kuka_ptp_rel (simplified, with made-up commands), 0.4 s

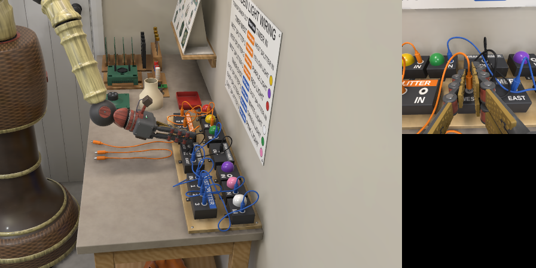R joints 64 66 15 65 112 54 31, 596 -678 84, 92 -18 -34, -19 -98 2, 11. Torso joints 291. Base. Camera 178 -1851 831, 31 80 -51, 94 -34 5

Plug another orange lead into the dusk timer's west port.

PTP_REL {A1 -0.05, A2 0.54, A3 -0.01, A4 -0.28, A5 -0.59, A6 -0.92, A7 0.27}
GRIP(7.6)
